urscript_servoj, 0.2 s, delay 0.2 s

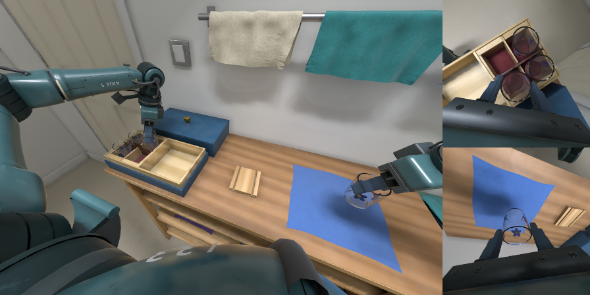R joints 108 65 -92 130 -87 80 -143, 394 -203 161, 29 17 -94, -48 88 0, 57. L joints 115 67 -118 94 -88 103 -20, 410 449 105, -24 24 -94, 70 71 0, 57. Torso joints 320. Base. Head 22 42. Camera 107 31 435, 69 28 -67, 38 -93 0
servoj([1.8854, 1.1323, -1.6055, 2.2685, -1.5123, 1.3984, -2.4908]) # right
rq_move(123) # right
servoj([2.0092, 1.1614, -2.0601, 1.6436, -1.5274, 1.8026, -0.3563]) # left
rq_move(124) # left
set_torso([0.320])
set_base([0.000, 0.000, 0.0000])
set_head([0.3851, 0.7325])

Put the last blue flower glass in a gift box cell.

rq_move(135) # right
servoj([1.9900, 1.1654, -2.0640, 1.6508, -1.5362, 1.7805, -0.3495]) # left
rq_move(136) # left
